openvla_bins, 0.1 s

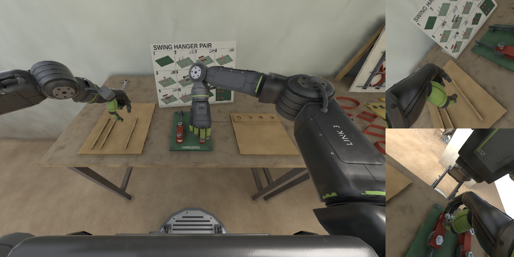R 42 22 517, -1 67 74, 2 74 -67, 22, tips 15 28 124, 24 65 125, 6 66 125, -10 41 66, -22 39 59. L -266 -56 503, 0 64 77, -26 74 -62, 22, tips 15 -21 124, 15 -72 125, 7 -44 74, -10 -40 66, -21 -39 59. Base. Head 0 50. Camera 463, 0 -64 -77

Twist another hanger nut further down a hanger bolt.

128 128 128 128 136 139 59 128 128 128 128 128 128 128 128 128 128 128 128 128 128 128 128 128 128 128 128 128 56 128 128 128 128 128 128 128 128 128 128 128 128 128 128 128 128 128 128 128 128
